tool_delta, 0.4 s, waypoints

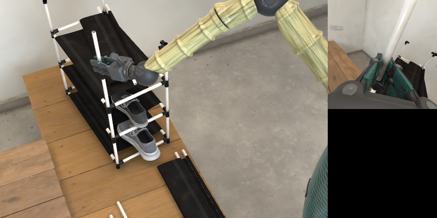R -271 1211 1310, -81 28 52, 54 -1 84, 12. Camera 1872, -2 75 67, 100 2 0

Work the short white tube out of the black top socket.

R500500500499490500488
